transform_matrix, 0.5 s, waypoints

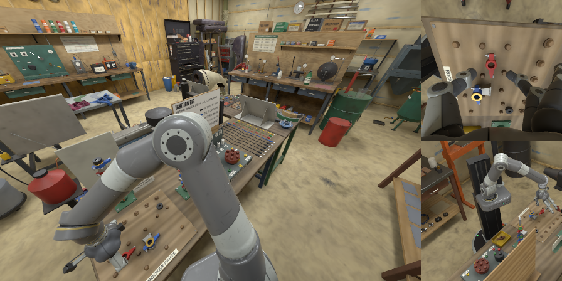R 335 379 80, 3 1 -100, 92 39 4, 65, tips 0 -45 176, 30 125 157, 0 43 178, -30 124 157. Camera 19 121 770, 73 -33 -60, -41 -91 0
matrix: -0.390 0.920 0.034 0.335 0.921 0.390 0.010 0.379 -0.004 0.035 -0.999 0.080; gripper: 0.065; thumb: 0.000 -0.045 0.176; index: 0.030 0.125 0.157; middle: 0.000 0.043 0.178; ring: -0.030 0.124 0.157

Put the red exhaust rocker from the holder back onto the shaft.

matrix: -0.382 0.924 0.034 0.335 0.924 0.382 0.010 0.380 -0.004 0.035 -0.999 0.043; gripper: 0.046; thumb: 0.000 -0.036 0.176; index: 0.030 0.124 0.157; middle: 0.000 0.032 0.178
